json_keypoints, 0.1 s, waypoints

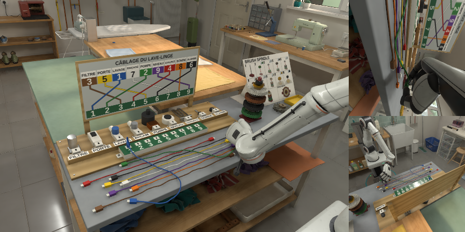R 572 -26 49, 10 -85 -51, 99 7 8, 2, tips 24 49 154, 26 80 157, 9 64 90, -15 61 80, -31 59 73. Base. Camera -19 811 727, 70 -50 -51, -55 -83 6
{"arm": {"points": [560.5, 76.3, 110.6, 561.7, -27.0, 48.7, 583.2, -25.5, 50.3], "thumb": [23.7, 49.1, 154.1], "index": [25.8, 80.4, 156.7], "middle": [9.0, 63.6, 90.1], "ring": [-14.5, 60.6, 80.5], "little": [-30.9, 59.0, 73.1]}, "base": [0.0, 0.0, 0.000]}

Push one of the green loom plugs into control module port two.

{"arm": {"points": [616.9, 92.3, 141.0, 617.9, 1.9, 61.4, 637.8, 3.1, 62.9], "thumb": [27.6, 73.9, 141.9], "index": [30.8, 57.5, 142.5], "middle": [9.5, 64.0, 89.7], "ring": [-14.0, 60.2, 80.8], "little": [-30.9, 59.1, 73.1]}, "base": [-0.2, -0.4, 0.000]}
